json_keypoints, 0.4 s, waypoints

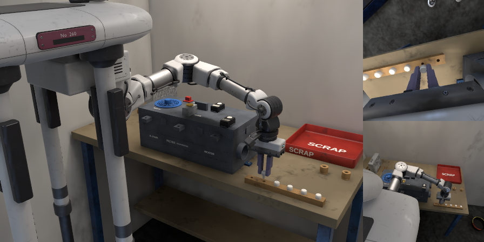R 575 -347 44, 0 1 -100, -8 100 1, 16. Base. Camera -447 -881 670, 70 61 -37, 65 -76 -2
{"arm": {"points": [574.7, -347.7, 164.0, 576.2, -364.6, 43.8, 573.4, -328.6, 44.2]}, "base": [0.0, 0.0, 0.000]}

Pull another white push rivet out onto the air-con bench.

{"arm": {"points": [574.3, -348.5, 159.7, 575.1, -357.7, 39.7, 573.6, -337.6, 39.8]}, "base": [0.0, 0.1, 0.000]}
